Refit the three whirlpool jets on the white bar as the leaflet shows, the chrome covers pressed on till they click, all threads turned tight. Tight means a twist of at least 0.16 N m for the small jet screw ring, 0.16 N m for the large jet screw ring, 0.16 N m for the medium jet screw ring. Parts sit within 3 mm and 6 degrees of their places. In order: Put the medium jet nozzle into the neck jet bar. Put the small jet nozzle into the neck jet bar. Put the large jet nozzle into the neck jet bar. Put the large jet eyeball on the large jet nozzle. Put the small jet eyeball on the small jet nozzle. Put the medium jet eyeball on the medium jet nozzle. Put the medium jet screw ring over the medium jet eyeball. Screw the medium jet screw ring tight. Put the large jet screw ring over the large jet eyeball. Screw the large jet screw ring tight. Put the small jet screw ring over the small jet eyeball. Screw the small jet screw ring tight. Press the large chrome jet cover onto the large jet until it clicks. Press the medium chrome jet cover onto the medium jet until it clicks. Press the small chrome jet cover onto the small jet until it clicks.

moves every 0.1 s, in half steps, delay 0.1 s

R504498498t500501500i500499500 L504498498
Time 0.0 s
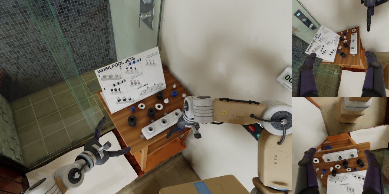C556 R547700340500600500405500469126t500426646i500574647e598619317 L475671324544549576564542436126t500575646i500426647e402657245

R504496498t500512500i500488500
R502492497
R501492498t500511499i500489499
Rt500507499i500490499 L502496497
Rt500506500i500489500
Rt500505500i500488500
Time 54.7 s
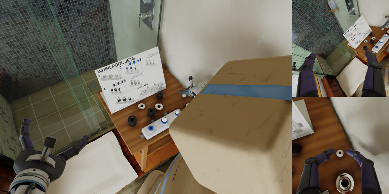C556 R571747433493582557599500512032t500476646i500524647e608684341 L445617302488549587590542489126t500575646i500426647e433609201

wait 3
R500510497t500505500i500495500
R498522496
R498526496t500505500i500495500
R500520497t500505500i500495500
R501510498t500505500i500495500
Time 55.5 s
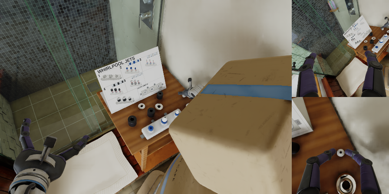C556 R571752433493582557599500512022t500481646i500519647e606684342 L445617302488549587590542489126t500575646i500426647e433609201

R501502498t500505500i500495500
Rt500505500i500495500
Rt500505500i500495500
Rt500505500i500495500
R501494498t500503499i500495498
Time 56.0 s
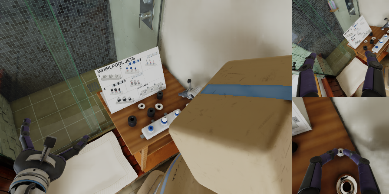C556 R571753433493582557599500512010t500488647i500514647e606684342 L445616302488549587590542489126t500575646i500426647e433609201

R500476497500498500500t500506497i500489495
R495456491500496500500t500510495i500483492
R479442471500492500500t500511495
R461438449500484500500t500512495i500484493e519496472
R443448430500476500500t500511495e522494469
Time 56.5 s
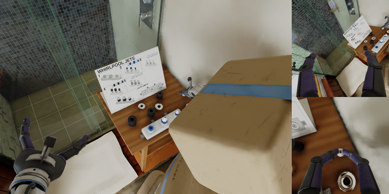C556 R569745430491582557599500515007t500488646i500512646e608684339 L445617302488549587590542489126t500575646i500426647e433609201

R435460421500472500500e519494469
R433468417500470500500e515494471
R432470416499468502500e516492477
R433472417499468502500
R432472416500466500500
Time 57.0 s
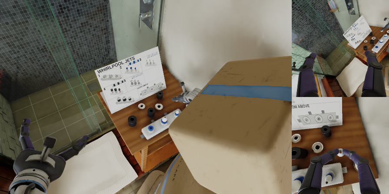C556 R550734409477582552591500541007t500489646i500512646e614682331 L445616302488549587590542489126t500575646i500426647e433609201

R432472418500464500500
R430470417499462502500e504498498
R433470420499462502500e500500503
R435472421500460500500e493504505
R435472421500460500500e488508506
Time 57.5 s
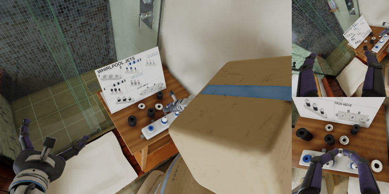C556 R532727388461582542574500568007t500489646i500512646e614682330 L445617302488549587590542489126t500575646i500426647e433609201

R435476421499460502500e482510506
R438490423499462502500
R443510430500464500500
R458536447500474500500
R473556463499482502500
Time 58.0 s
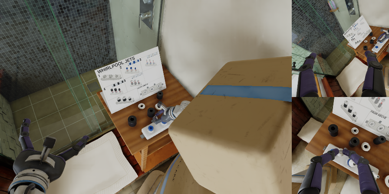C556 R516726369450582528547499588007t500489646i500512646e610684332 L445617301488549587590542489126t500575646i500426647e433609201

R488554480
R499538492499496502500
R502518497
R503506500
hold
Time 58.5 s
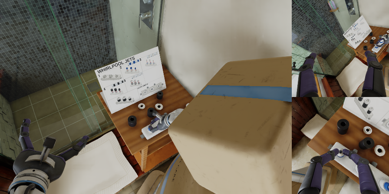C556 R514736366448582524542500591007t500489646i500512646e609684331 L445616301488549587590542489126t500575646i500426647e433609201

hold
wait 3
R504498501
hold
hold
hold
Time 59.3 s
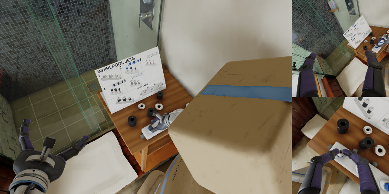C556 R514736366448582524542500591007t500489646i500512646e609684331 L445617301488549587590542489126t500575646i500426647e433609201

R503506500
R503512500
R503510500
hold
hold
hold
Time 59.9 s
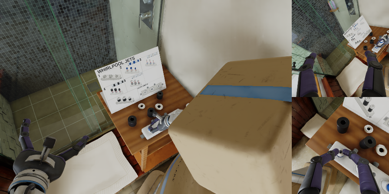C556 R514738366448582524542500591007t500489646i500512646e609684330 L445617301488549587590542489126t500575646i500426647e433609201

Rt500506498i500492497
Rt500501500i500499500
Rt500498500i500502500
R502494501t500496500i500504500
R503478505t500489499i500510499
R503464515500504500500t500477499i500522499
R505472542500512500500t500475500i500524500
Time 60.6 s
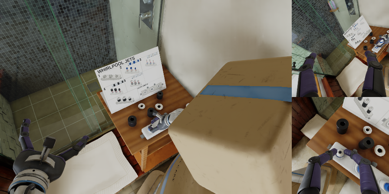C556 R514735367448582525543500590029t500477646i500522646e609684331 L445617301488549587590542489126t500575646i500426647e433609201

R504488572500518500500
R506508596498522499500e465512528
R505522603498524499500
R506534596500520500500
R506538576500516500500
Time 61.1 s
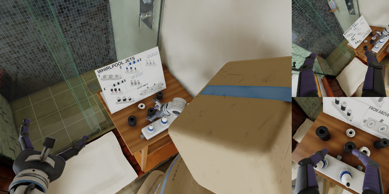C556 R515737388453582532557500582065t500459646i500540646e603686336 L445617302488549587590542489126t500575646i500426647e433609201

R504534549
R503528525500504500500
R504516508
hold
hold
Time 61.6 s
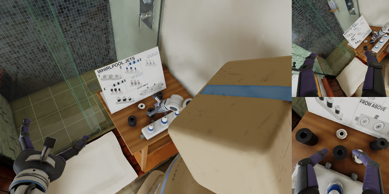C556 R515744397455583534562501579065t500459646i500540646e598687340 L445616302488549587590542489126t500575646i500426647e433609201

hold
R500520497501502498500t500505500i500495500
R499542494
R501546496t500505500i500495500
R502534497t500505500i500495500
R503518500t500505500i500495500
